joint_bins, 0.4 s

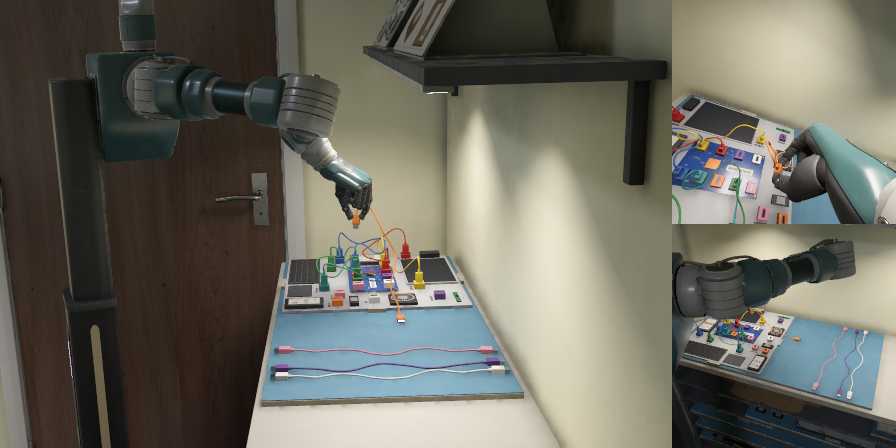R joints 85 57 -107 132 35 -83 123, 469 -158 203, 12 18 -98, 83 -56 0, 4, tips 15 34 124, 16 59 125, 7 46 63, -10 42 56, -22 41 51. Torso joints 855. Camera -222 -1780 593, 36 91 -23, 93 -37 -3

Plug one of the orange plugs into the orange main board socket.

99 107 127 102 88 175 131 0 128 128 128 128 128 128 128 128 128 128 128 128 128 128 128 128
